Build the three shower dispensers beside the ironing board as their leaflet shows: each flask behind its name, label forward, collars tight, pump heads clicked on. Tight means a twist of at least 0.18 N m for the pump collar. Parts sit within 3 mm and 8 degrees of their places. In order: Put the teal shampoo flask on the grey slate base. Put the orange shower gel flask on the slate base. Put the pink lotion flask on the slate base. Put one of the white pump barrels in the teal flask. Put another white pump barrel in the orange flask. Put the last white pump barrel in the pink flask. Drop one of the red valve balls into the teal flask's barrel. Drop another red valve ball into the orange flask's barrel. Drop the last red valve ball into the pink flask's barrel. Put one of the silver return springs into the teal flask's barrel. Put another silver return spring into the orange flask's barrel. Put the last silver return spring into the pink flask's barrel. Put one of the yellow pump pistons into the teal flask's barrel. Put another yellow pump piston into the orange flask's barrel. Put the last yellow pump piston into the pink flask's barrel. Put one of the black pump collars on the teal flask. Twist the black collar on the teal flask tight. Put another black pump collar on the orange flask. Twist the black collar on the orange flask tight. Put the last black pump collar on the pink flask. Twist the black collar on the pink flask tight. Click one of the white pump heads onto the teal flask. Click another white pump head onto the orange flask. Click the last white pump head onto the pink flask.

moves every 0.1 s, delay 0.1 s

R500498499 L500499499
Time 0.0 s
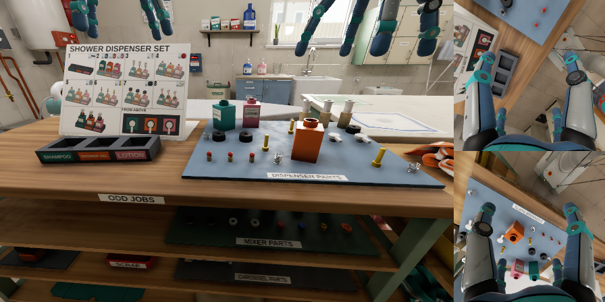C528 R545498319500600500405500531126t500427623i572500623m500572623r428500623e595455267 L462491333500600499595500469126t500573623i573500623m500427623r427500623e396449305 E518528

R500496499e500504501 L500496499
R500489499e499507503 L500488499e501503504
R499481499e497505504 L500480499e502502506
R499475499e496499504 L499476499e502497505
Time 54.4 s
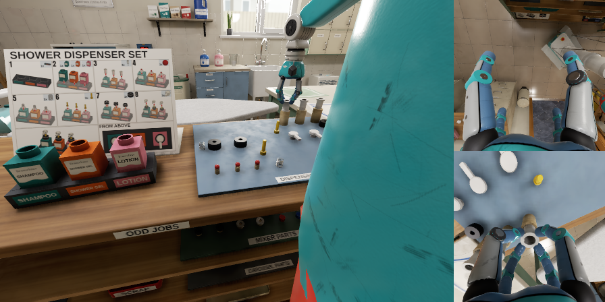C531 R555545412500600500454500589025t500480623i521500623m500519622r482500622e580460350 L387490213501600500553500585126t500573623i573500623m500427623r427500623e396459145 E442531

R500470499
R498455498
R493447495m500488495
R477455485
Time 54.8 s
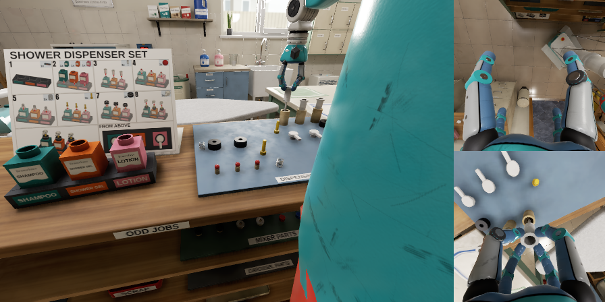C531 R553525410500600500454500589025t500480623i521500623m500519622r482500622e582453347 L387490213501600500553500585126t500573623i573500623m500427623r427500623e396459145 E442531

R460470475
R449485469
R445495468
R444501467
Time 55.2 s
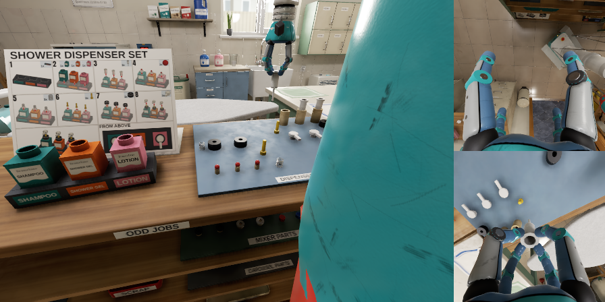C531 R533520398500600500454500589025t500480623i521500623m500519622r482500622e582450347 L387490213501600500553500585126t500573623i573500623m500427623r427500623e396459146 E442531

R444501466
R445499466
R444498466
R444497467
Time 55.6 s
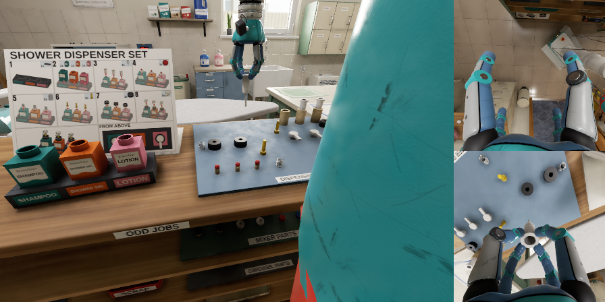C531 R509520384500600500454500589025t500480623i521500623m500519623r482500622e573457352 L387490213501600500553500585126t500573623i573500623m500427623r427500623e396459145 E442531

R444496467e463517515
R444496466e459515513
R444496466e453516511
R445496466e449516508
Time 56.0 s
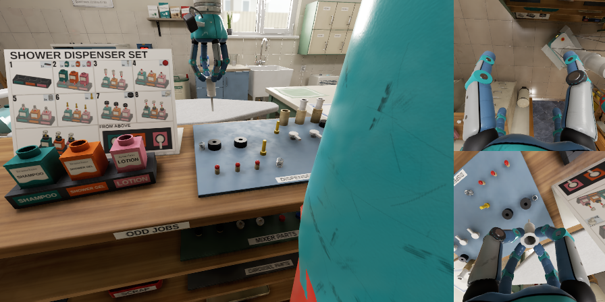C531 R481519367500600500454500589025t500480623i521500623m500519623r482500622e556465358 L387490213501600500553500585126t500573623i573500623m500427623r427500623e396460145 E442531

R445495466e448512503
R444495466
R444495466
R444494467
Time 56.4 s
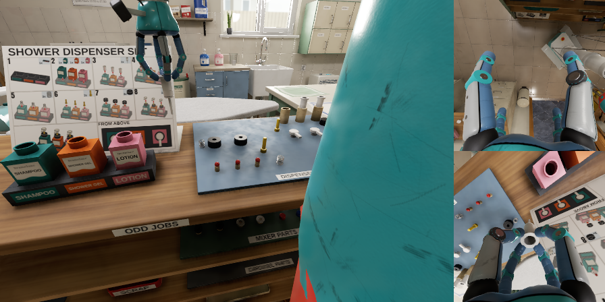C531 R459516355500600500454500589025t500480623i521500623m500519623r482500622e532467358 L387488213501600500553500585126t500573623i573500623m500427623r427500623e396458146 E442531

R445496466
R445496465
R445496466
R445496466
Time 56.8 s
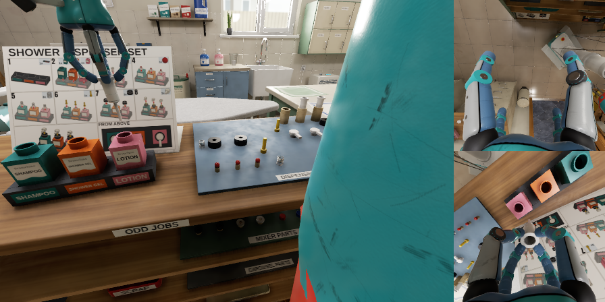C531 R435515340501600500454501589025t500480623i521500623m500519623r482500622e506469349 L387489213501600500553500585126t500573623i573500623m500427623r427500623e396459146 E442531

R445496466
R448497467i487500494m501488495r512500495e448493456
R452499470
R464504478
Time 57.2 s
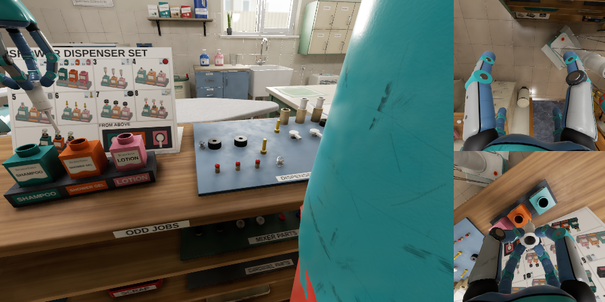C531 R410516325500600500454500589025t500480623i520500622m500519623r482500623e484469330 L387490213501600500553500585126t500573623i573500623m500427623r427500623e396459145 E442531

R478510486
R490506494
R497502498
hold
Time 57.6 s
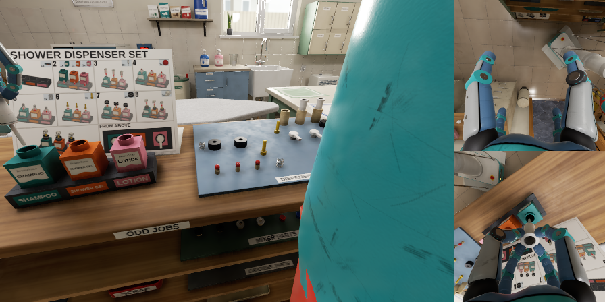C531 R405519322500600500454500589025t500480623i520500622m500519623r482500623e478469321 L387490213501600500553500585126t500573623i573500623m500427623r427500623e396459145 E442531

hold
R501511500
R501524501
R501528500
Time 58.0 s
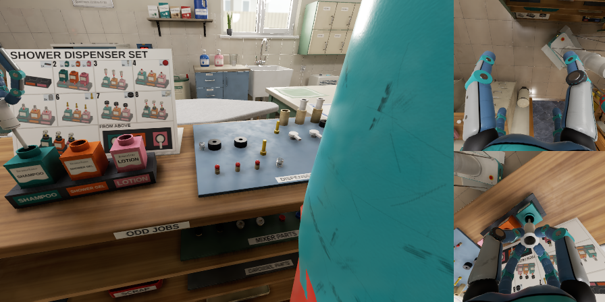C531 R405524323500600500454500589025t500480623i520500622m500519623r482500623e478472321 L387490213501600500553500585126t500573623i573500623m500427623r427500623e396459145 E442531

R501525500
R501520500
R501516500
R501516499
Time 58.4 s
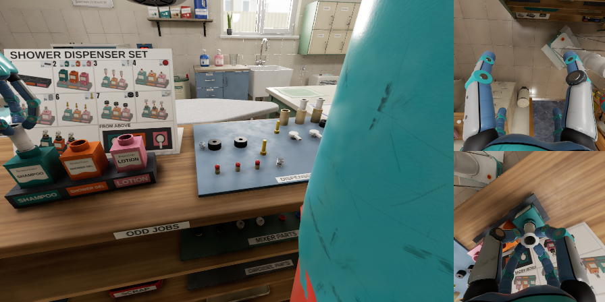C531 R405534323500600500454500589025t500480623i520500622m500519623r482500623e478478321 L387490213501600500553500585126t500573623i573500623m500427623r427500623e396459145 E442531

R501518499
R501517500
R501513500
R501507499
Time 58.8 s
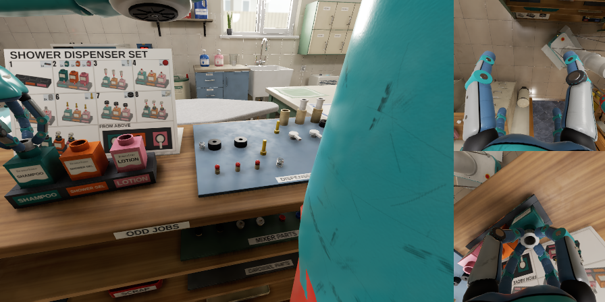C531 R406541323500600500454500589025t500480623i520500622m500519623r482500623e478482320 L387490213501600500553500585126t500573623i573500623m500427623r427500623e396459145 E442531

hold
hold
R501498500m501488494
Rt500506497i490500496m501491496r509500496
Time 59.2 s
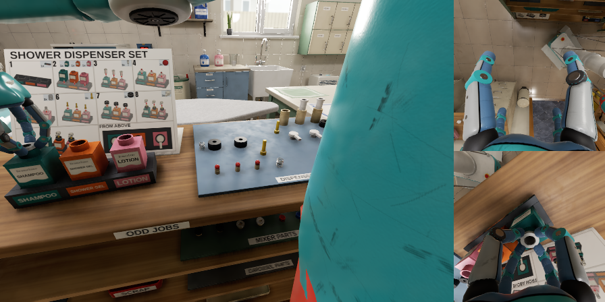C531 R406542323500600500454500589025t500480623i520500622m500519623r482500623e478482320 L387490213501600500553500585126t500573623i573500623m500427623r427500623e396459145 E442531

Rt500502499i497500499m500497499r503500499
R501497499t500499500i501500500m500501500r499500500
Rt500498500i502500500m500502500r498500500
R501497500t500497500i503500500m500503500r497500500
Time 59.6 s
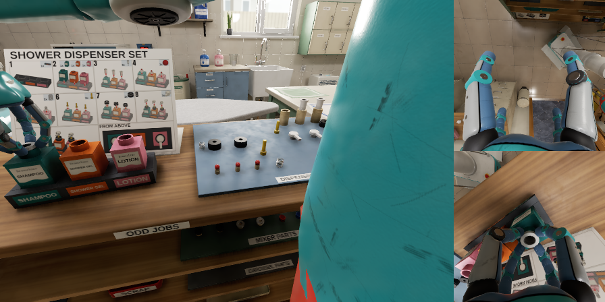C531 R406542322500600500454500589029t500478623i522500623m500520623r480500623e478482320 L387490213501600500553500585126t500573623i573500623m500427623r427500623e396459145 E442531

R501496500t500496500i504500500m500504500r496500500
R501493500t500494500i506500500m500507500r492500500
R504483501i504500500
R510474504i503500500e509486518
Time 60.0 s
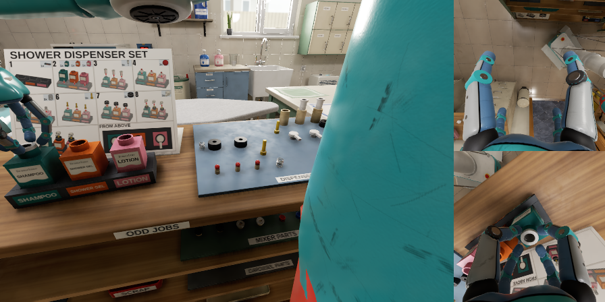C531 R407537323500600500454500589041t500472623i528500623m500527623r473500623e479481321 L387490213501600500553500585126t500573623i573500623m500427623r427500623e396459145 E442531

R525474511
R541480518m500501500
R553490524m500501500
R559498526
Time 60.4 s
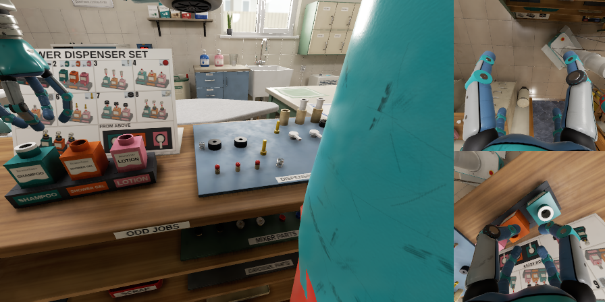C531 R425531331499600500454500589043t500472623i528500623m500528623r472500623e494477339 L387490213501600500553500585126t500573623i573500623m500427623r427500623e396459145 E442531

R561502527
R562502528e558498533
R562502528e560494527
R561501529e561493521
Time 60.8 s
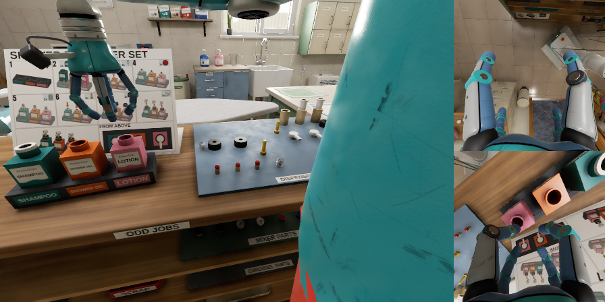C531 R448532342500600500454500589043t500472623i529500623m500529623r472500623e519477354 L387490213501600500553500585126t500573623i573500623m500427623r427500623e396459145 E442531

R560501530e560491515
R560500530
R560499530
R560500530
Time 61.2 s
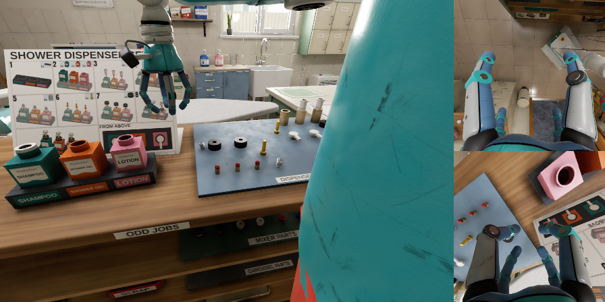C531 R477533357500600500454500589043t500472623i529500623m500529623r472500623e546472359 L387490213501600500553500585126t500573623i573500623m500427623r427500623e396459145 E442531

R559500531
R559499531
R559499532
R558499533
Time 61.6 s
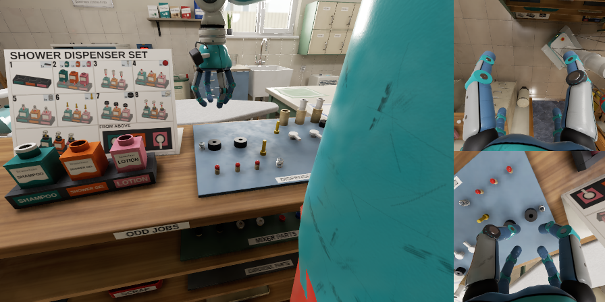C531 R499533369500600500454500589043t500472623i529500623m500529623r472500623e569463355 L387490213501600500553500585126t500573623i573500623m500427623r427500623e396459145 E442531

R557499533
R557499533
R558499534
R558499534
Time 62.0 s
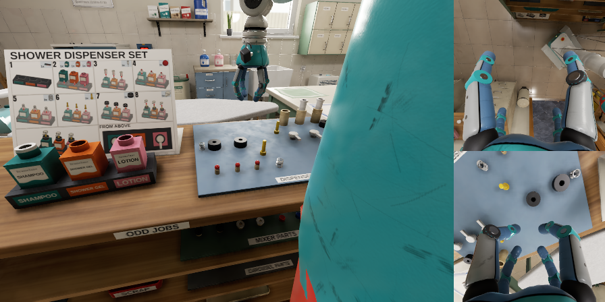C531 R524533384500600500454500589043t500472623i529500623m500529623r472500623e581453348 L387490213501600500553500585126t500573623i573500623m500427623r427500623e396459145 E442531

R557499534
R556499535
R556498536
R556498536
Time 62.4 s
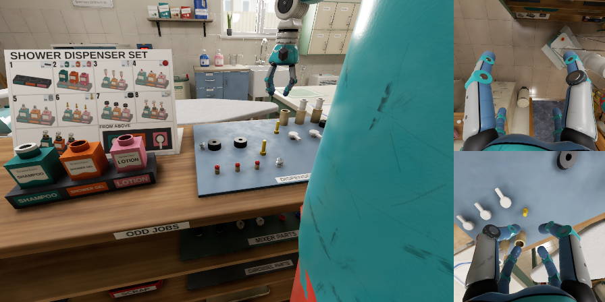C531 R548533400500600500455500589043t500472623i529500623m500529623r472500623e585449345 L387490213501600500553500585126t500573623i573500623m500427623r427500623e396459145 E442531

R554500535
R550502532
R539506524
R526511516
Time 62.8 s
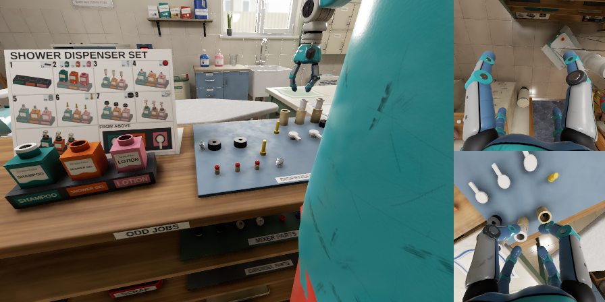C531 R569535413500600500454500589043t500472623i529500623m500529623r472500623e583454347 L387490213501600500553500585126t500573623i573500623m500427623r427500623e396459145 E442531

R513509508
hold
R501499500
hold
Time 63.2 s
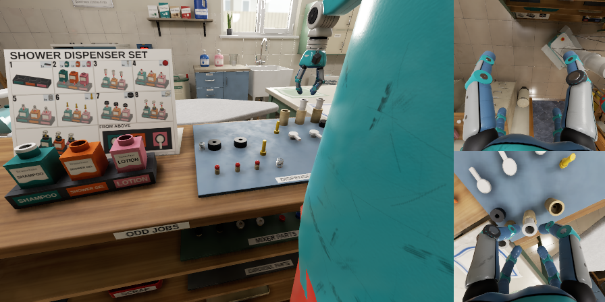C531 R573537415500600500454500589043t500472623i529500623m500529623r472500623e582457348 L387490213501600500553500585126t500573623i573500623m500427623r427500623e396459145 E442531

R500500500
R499506499
R499514498
R500517498
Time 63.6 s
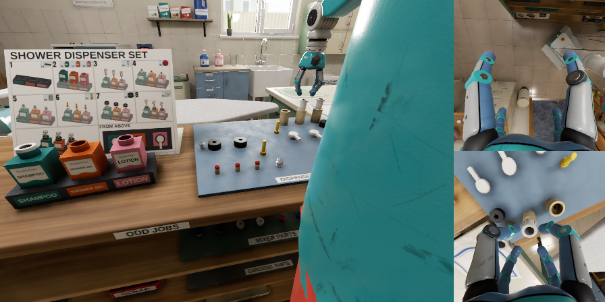C531 R572541415500600500454500589043t500472623i529500623m500529623r472500623e582459349 L387490213501600500553500585126t500573623i573500623m500427623r427500623e396459145 E442531

R500516499
R500510499
hold
hold
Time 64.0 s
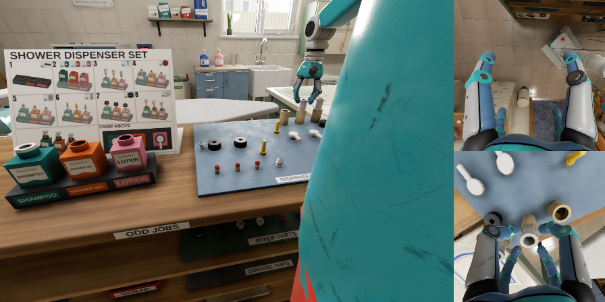C531 R572545415500600500454500589043t500472623i529500623m500529623r472500623e582461350 L387490213501600500553500585126t500573623i573500623m500427623r427500623e396459145 E442531

hold
Rt500501500i498500500m500498500r502500500
Rt500504500i496500500m500496500r505500500
R501498500i496500500m500496500
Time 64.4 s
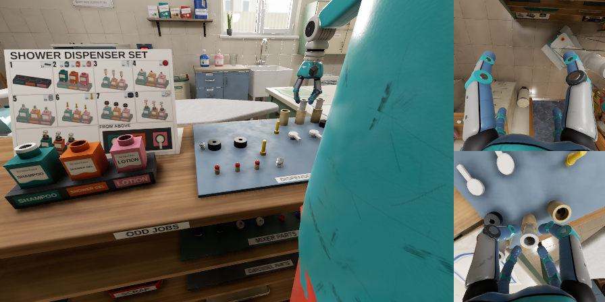C531 R572545415500600500454500589039t500474623i526500623m500526623r474500623e582461350 L387490213501600500553500585126t500573623i573500623m500427623r427500623e396459145 E442531

Rt500504500i496500500m500496500r505500500
Rt500504500i496500500m500496500r505500500
Rt500504500i496500500m500496500r505500500
Rt500504500i496500500m500496500r505500500
